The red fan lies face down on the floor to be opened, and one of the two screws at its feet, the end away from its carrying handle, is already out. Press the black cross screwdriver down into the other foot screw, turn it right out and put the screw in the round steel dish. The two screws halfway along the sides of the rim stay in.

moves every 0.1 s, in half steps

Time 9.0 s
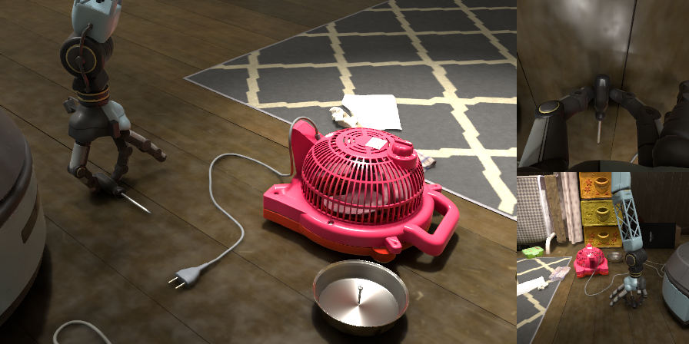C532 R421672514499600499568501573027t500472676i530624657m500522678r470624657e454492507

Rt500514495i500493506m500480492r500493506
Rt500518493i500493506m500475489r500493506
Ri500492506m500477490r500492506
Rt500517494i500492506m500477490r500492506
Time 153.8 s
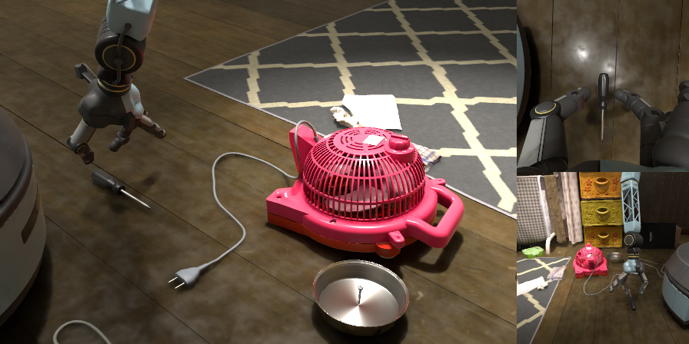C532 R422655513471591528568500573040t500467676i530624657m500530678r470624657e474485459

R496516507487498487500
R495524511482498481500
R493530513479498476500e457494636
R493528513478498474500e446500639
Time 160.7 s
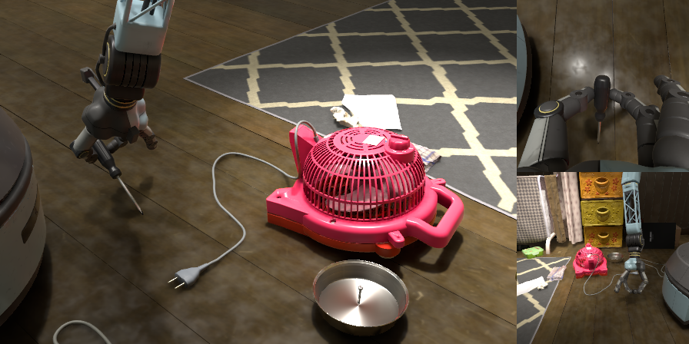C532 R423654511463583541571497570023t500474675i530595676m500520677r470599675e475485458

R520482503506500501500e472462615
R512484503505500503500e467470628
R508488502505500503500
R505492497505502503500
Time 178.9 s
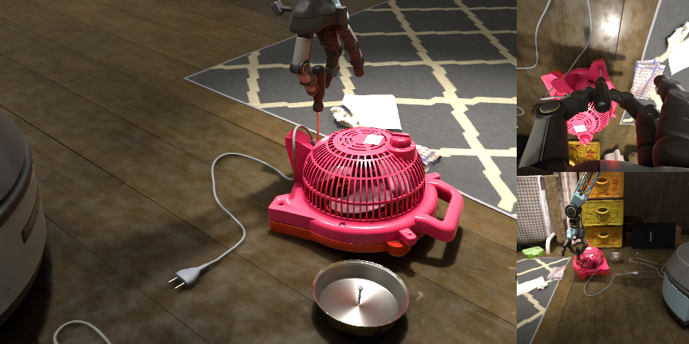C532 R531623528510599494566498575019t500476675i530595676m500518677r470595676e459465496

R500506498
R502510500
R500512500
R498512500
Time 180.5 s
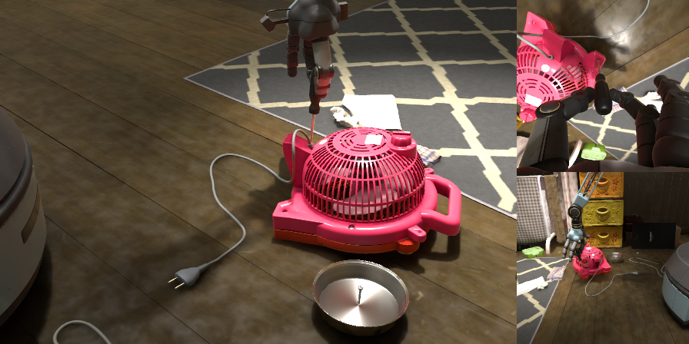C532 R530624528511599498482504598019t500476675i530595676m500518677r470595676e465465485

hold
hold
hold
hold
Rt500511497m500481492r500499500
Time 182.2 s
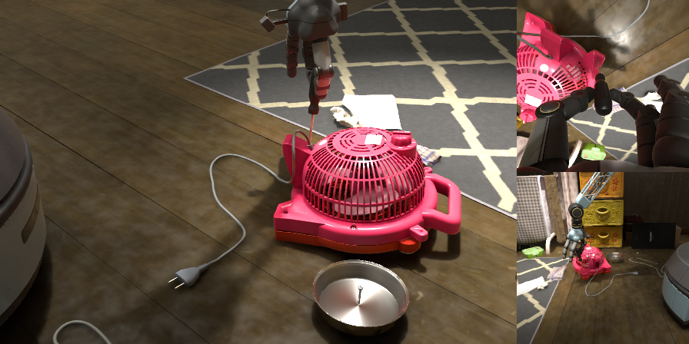C532 R530624528511599498482504598021t500475675i530595676m500519677r470594676e473474462

Re511534453
R499496498e509524463
R498482500502502500500e504498476
R496454499504506499500e501464480
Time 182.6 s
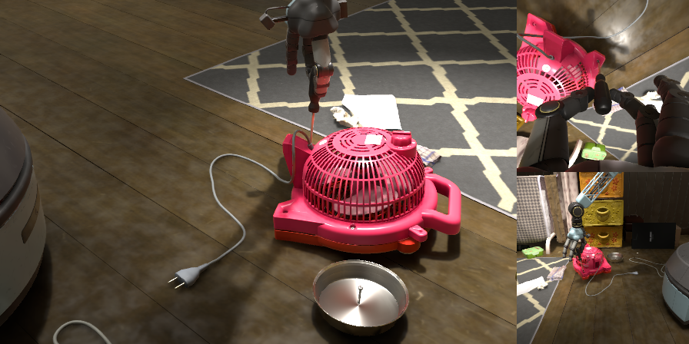C532 R530622528511599499483503598021t500475675i530595676m500519677r470594676e475478455

R492422498506512499500m500492497e498434473
R491400496508514500500e496418466
R489392495510514500500e491412459
R485392494508516500500e487412460
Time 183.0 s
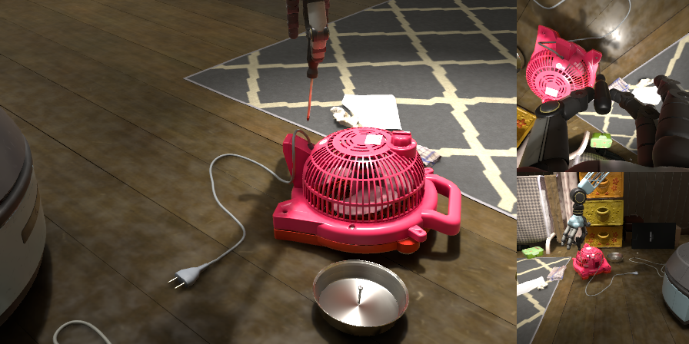C532 R528602527512599504493497600021t500475675i530595676m500519677r470594676e474461448

R483392494508516502500
R471406491508516502500
R454428485506516501500
R431456479504516501500
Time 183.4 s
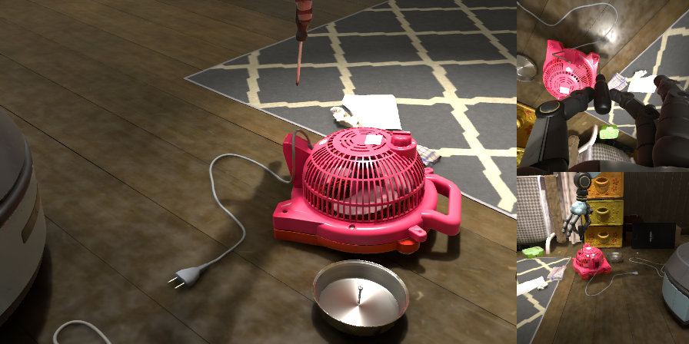C532 R520584525513599507505492600021t500475675i530595676m500519677r470594676e469443442

R412482472502516500500e473432491
R400496470502516499500e470432503
R394500470500516498500e466432521
R394498470499516498500e461430534
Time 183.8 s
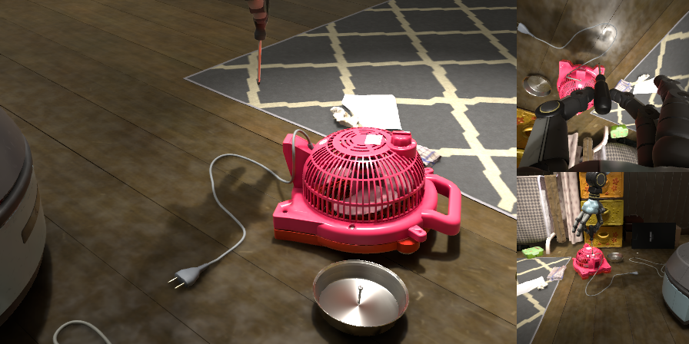C532 R502583519515599507515490598021t500475675i530595676m500519677r470594676e463427443

R395500468499516498500e459436542
R394500470497516497500e459440550
R392500470495516495500e468456540
R394502470493516494500e476470531
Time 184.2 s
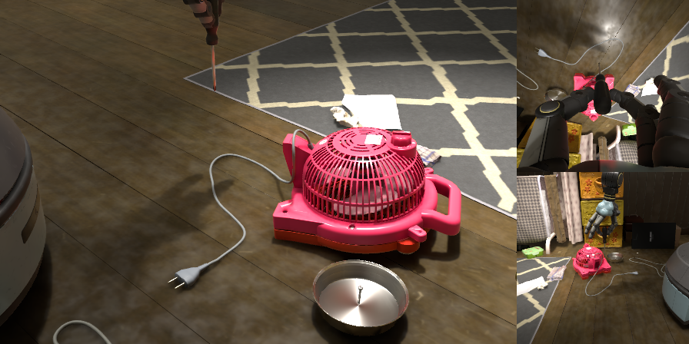C532 R477583512520598503527491596021t500475675i530595676m500519677r470594676e454415452

R396502469493516494500e481480528
R404516473493516494500e492498535
R415534475492516492500e511528540
R432560482490516491500
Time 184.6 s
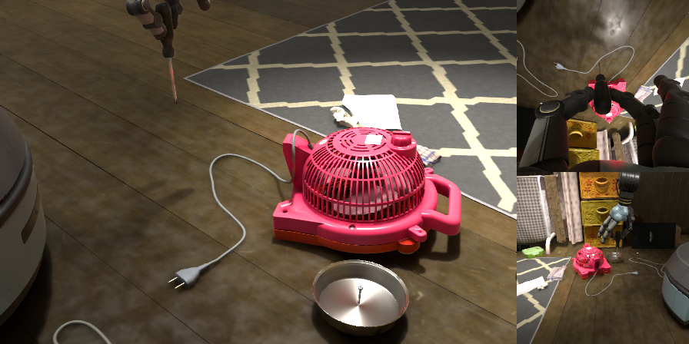C532 R458587506526596496537494593021t500475675i530595676m500519677r470594676e453414459

R448582487488516489500
R459600492488516489500
R461604493489516487500
R461604493487514487500
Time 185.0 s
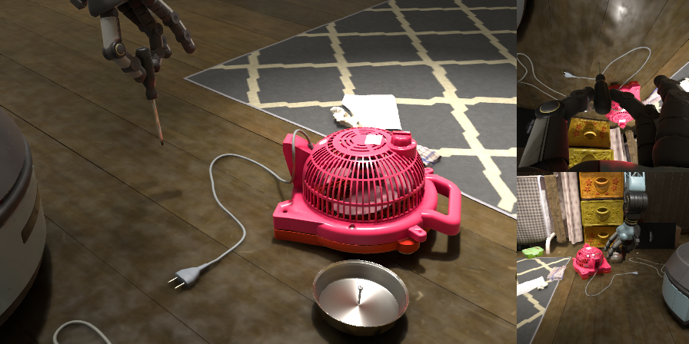C532 R449608503533593485548498588021t500475675i530595676m500519677r470594676e461437472

R461604491487514485500
R463602493487514485500
R465600492487512485500
R470594495490510489500
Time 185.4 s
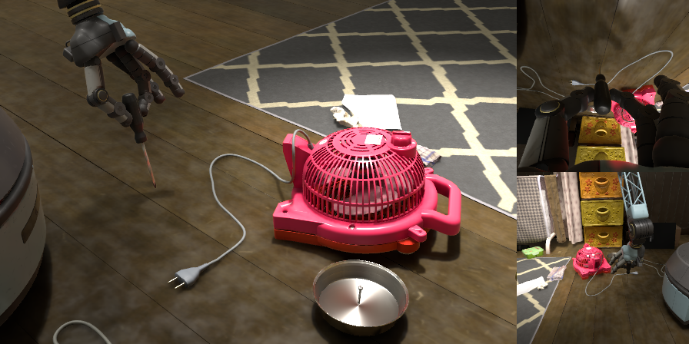C532 R442629502541587473556500583021t500475675i530595676m500519677r470594676e463464490

R480584497495506495500e493600537
R480570505501502502500e502572511
R473556516508500510500e509550490
R467546525514500518500
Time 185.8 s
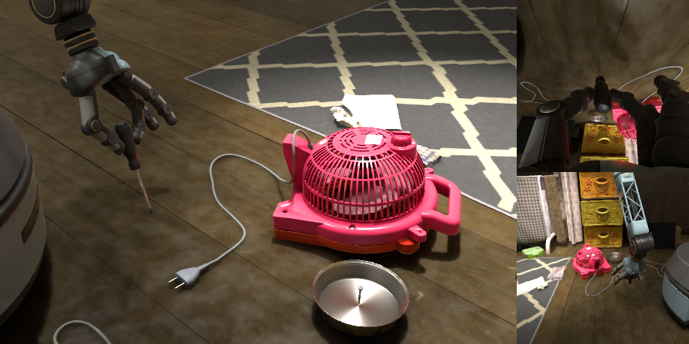C532 R437643503537589474557500582021t500475675i530595676m500519677r470594676e462480494

R462542530517500523500
R460542527520500528500
R463548526522500530500
R468552523522500530500
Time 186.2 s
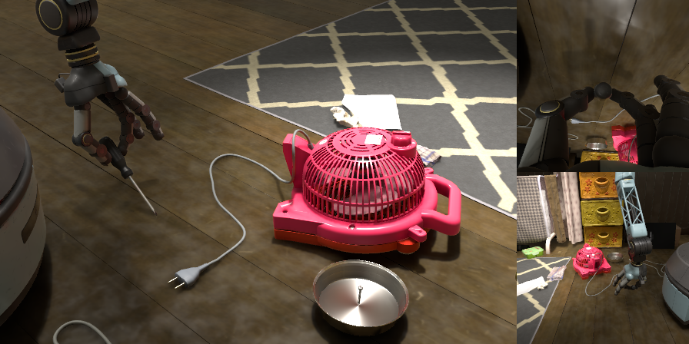C532 R428653509519597486557501582021t500475675i530595676m500519677r470594676e466487485

R472556520522500528500
R477558517519500523500
R483556512516500520500
R487548509511500515500
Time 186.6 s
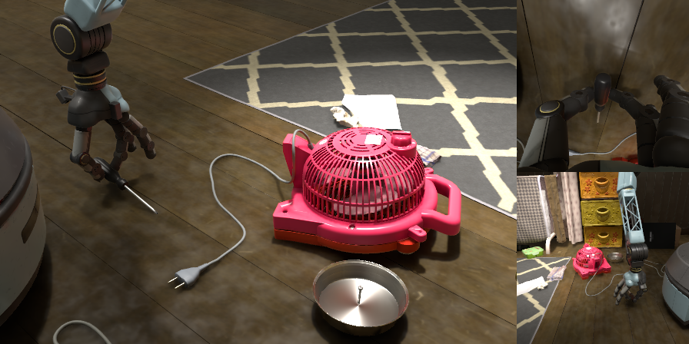C532 R423666513504600497557501582021t500475675i530595676m500519677r470594676e469498476

R492540506508500510500
R497528505505500505500
R498516501503500503500m500493498
R500508500t500502499m500497499
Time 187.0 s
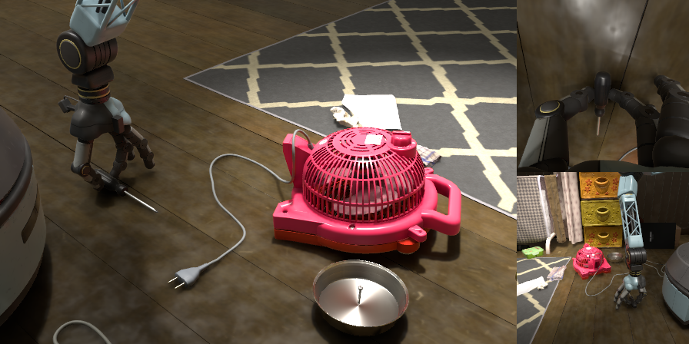C532 R422671514500600500557500582021t500475675i530595676m500519677r470594676e469503473

Rt500499500m500499500
Rm500501500
Rt500499500
Rt500499500m500501500
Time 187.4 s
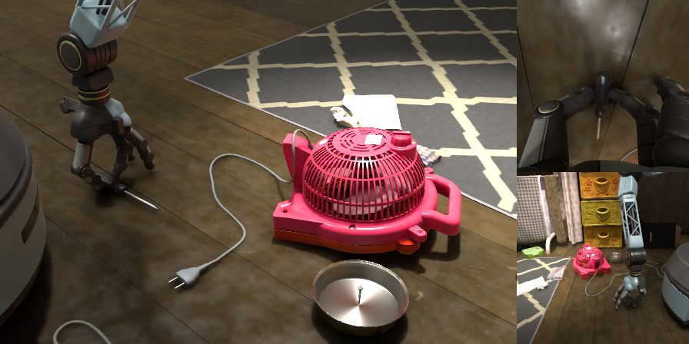C532 R422671514500600500557500582024t500473675i530595676m500520677r470594676e470504472

Rt500498500i500502499m500502500r500502499
Rt500495500i500505498m500506500r500506498
Rt500494500i500517491m500509500r500515492
Rt500496500i500520488r500517490
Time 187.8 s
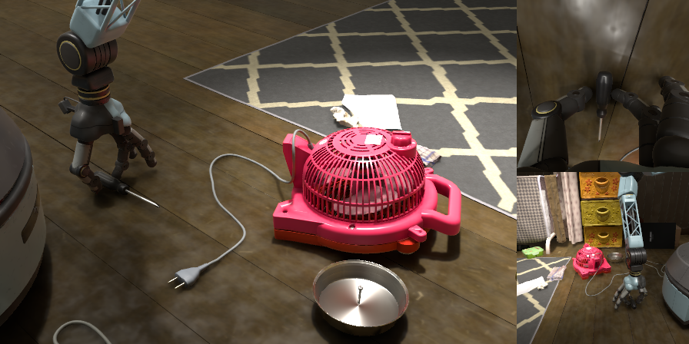C532 R422671514500600500557500582036t500468676i530606671m500527678r470604671e470504472

Ri500518488r500516490
Ri500513490r500513491
Ri500509493r500510492
Rr500508493
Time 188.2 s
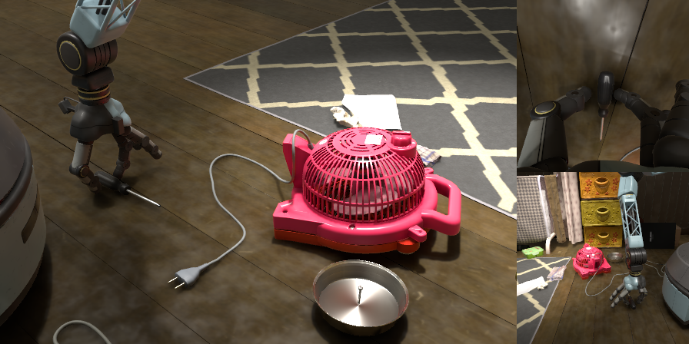C532 R422671514500600500557500582039t500467676i530622659m500530678r470620660e470504472

Ri500503497
hold
Ri500501499r500502499
hold
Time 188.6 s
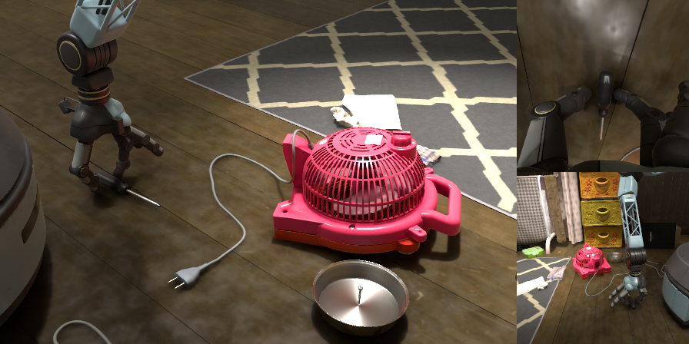C532 R422671514500600500557500582039t500467676i530624657m500530678r470625656e470504472

R500490500
R500474500
R500450500
R500428500e509430498
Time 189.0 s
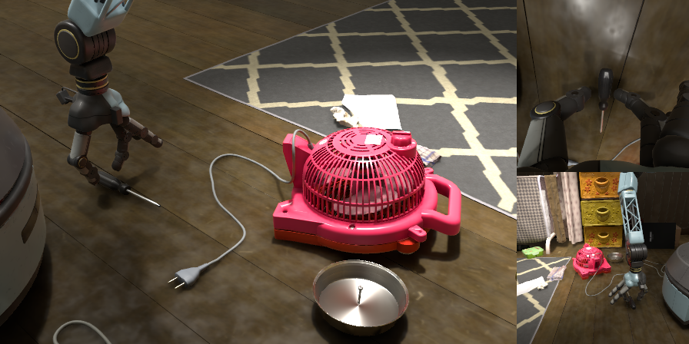C532 R422666514500600500557500582039t500467676i530625657m500530678r470625657e470499472

R500426500
R500444500
R500470500
R500488500
